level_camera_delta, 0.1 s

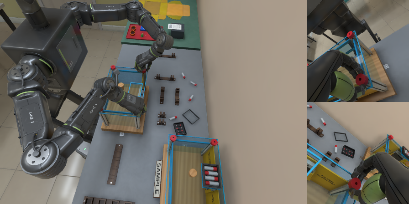R -61 679 395, 1 100 1, 100 -1 -6, 19, tips 14 24 124, 24 58 125, 5 59 125, -10 41 57, -22 41 52. L -37 679 670, 1 100 -1, 100 -1 2, 19, tips 15 -28 124, 23 -64 125, 6 -62 125, -10 -43 56, -22 -42 51. Base. Camera 892, 2 83 55, 100 -3 0

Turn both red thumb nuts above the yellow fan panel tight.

R500500501500512500485t502521494i498489496m500491496r499501499l500500500 L500500500500500500485t502481494i499511496m500508497r500501500l501501501 B500500500
